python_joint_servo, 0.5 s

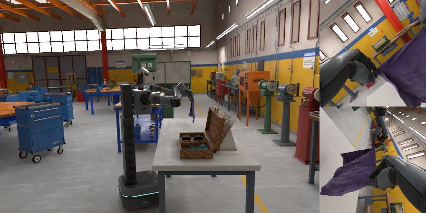R joints 58 67 -43 129 52 -62 14, 591 -94 1114, 52 -13 -85, 55 81 21, 0, tips 16 41 124, 24 51 125, 6 53 126, -14 42 56. L joints 85 78 -85 112 34 -23 71, 681 111 1114, 46 -26 -85, -75 40 -53, 0, tips 20 -44 121, 25 -60 125, 6 -51 123, -14 -43 56. Torso joints 620. Base. Camera -480 -2454 1429, 28 95 -15, 96 -29 -3
right.servo_j([1.011, 1.177, -0.748, 2.245, 0.905, -1.082, 0.252])
right.gripper.move(0.000)
right.move_thumb(0.016, 0.041, 0.124)
right.move_index(0.024, 0.051, 0.125)
right.move_middle(0.006, 0.053, 0.126)
right.move_ring(-0.014, 0.042, 0.056)
left.servo_j([1.475, 1.358, -1.487, 1.959, 0.587, -0.395, 1.246])
left.gripper.move(0.000)
left.move_thumb(0.020, -0.044, 0.121)
left.move_index(0.025, -0.060, 0.125)
left.move_middle(0.006, -0.051, 0.123)
left.move_ring(-0.014, -0.043, 0.056)
torso.move(0.620)
base.move(0.000, 0.000, 0.000)

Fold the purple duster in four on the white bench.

right.servo_j([1.000, 1.170, -0.761, 2.244, 0.889, -1.094, 0.270])
right.move_thumb(0.020, 0.069, 0.111)
right.move_index(0.023, 0.036, 0.119)
right.move_middle(0.006, 0.038, 0.118)
right.move_ring(-0.013, 0.042, 0.056)
left.servo_j([1.482, 1.360, -1.521, 1.959, 0.551, -0.402, 1.280])
left.move_thumb(0.019, -0.062, 0.113)
left.move_index(0.023, -0.043, 0.119)
left.move_middle(0.006, -0.044, 0.119)
left.move_ring(-0.013, -0.042, 0.056)
